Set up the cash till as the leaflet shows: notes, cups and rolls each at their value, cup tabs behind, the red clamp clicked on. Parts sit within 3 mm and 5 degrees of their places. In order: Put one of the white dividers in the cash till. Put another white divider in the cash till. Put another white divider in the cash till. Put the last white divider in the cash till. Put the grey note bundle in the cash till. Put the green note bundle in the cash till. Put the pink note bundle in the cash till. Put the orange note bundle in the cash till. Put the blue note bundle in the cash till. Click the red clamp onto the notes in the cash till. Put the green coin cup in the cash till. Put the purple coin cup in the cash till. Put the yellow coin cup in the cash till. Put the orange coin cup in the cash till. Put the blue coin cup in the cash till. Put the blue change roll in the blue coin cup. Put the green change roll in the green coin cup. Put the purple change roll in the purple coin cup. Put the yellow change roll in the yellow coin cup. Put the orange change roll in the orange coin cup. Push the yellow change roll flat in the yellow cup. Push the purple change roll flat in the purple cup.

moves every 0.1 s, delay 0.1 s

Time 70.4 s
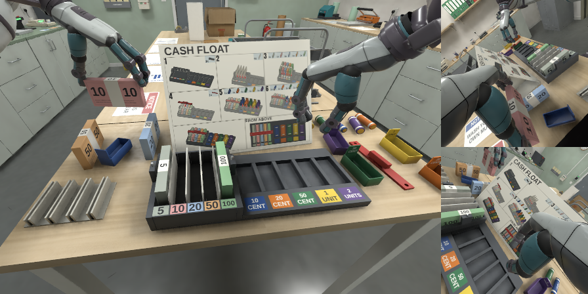C539 R552554344500600500440500580030t521533653i530583655m506583654e664530269 L431544376501600501400501506119t522519648i530363649m505365651e366538291 E493539

L537497449499527501500e504504504
L547497453499531502500t498493501i499511504m501503500e514503514
L551498457500533502500e521499521
L553499459500535502500e524489523
L552500460501537502500e524478521
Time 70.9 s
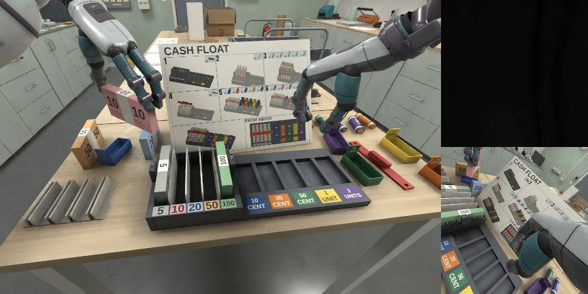C539 R552554344500600500440500580030t521533653i530583655m506583654e664530269 L452543351499600503417497556119t521519648i530362649m506364651e368539293 E493539

L549502461501539501500e527473521
L544506463501540500500e527472519
L535513468501536500500e522474514
L526518474501530500500e517480510
L516516482500521500500e510484505
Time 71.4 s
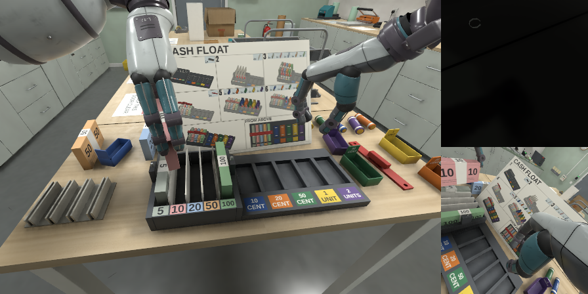C539 R551554344500600500440500580030t521533653i530583655m506583654e664530269 L474547332500600508472492596119t521519648i530362649m506364651e380526303 E493539

L509513489500512500500e506492503
L503507495e502498501
L501503499
hold
hold
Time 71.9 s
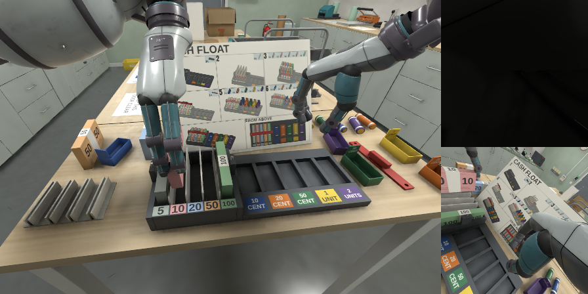C539 R551554344500600501440500580030t521533653i530583655m506583654e664530269 L478551328501600508487492599119t521519648i530362649m506364651e383522304 E493539

L500509501499501501500
L500520501498501503500
L500525501e501510502
L500523501
L500515498
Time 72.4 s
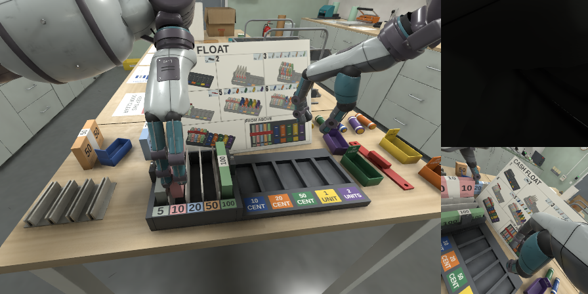C539 R551554344500600500440500580030t521533653i530583655m506583654e664530269 L478558328499600506488494599119t521519648i530362649m506364651e384525305 E493539

L500508496
L500507498498500500500t500494501i498512504m502504501
L500512502496500500500
L500517505494500499500
L499517506494500499500e503512503
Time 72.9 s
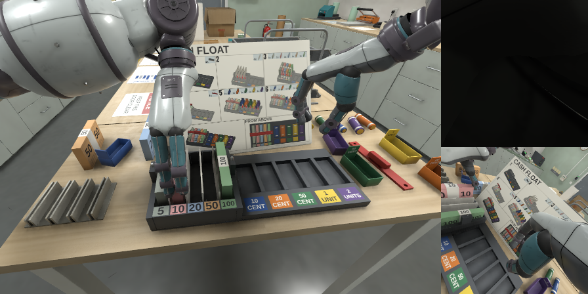C539 R551554344500600501440500580030t521533653i530583655m506583654e664530269 L478566328499600503488497599119t521519648i530362650m506365651e384530306 E493539

L499514504495500499500e502508502
L500509502497500500500
L501504501
L501501501500500500500
hold
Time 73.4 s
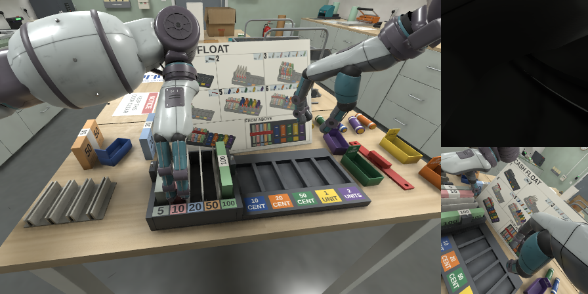C539 R552554344500600501440500580030t521533653i530583655m506583654e664530269 L478572330500600496488504599119t521519648i530362650m506365651e385534307 E493539

hold
L500501500t498495502i498508503m501503501
Lt500498500i499503501m500501500
L500501500t501500500i500499500m500500499
Lt501500499m500499499
Lt500501499i500500499
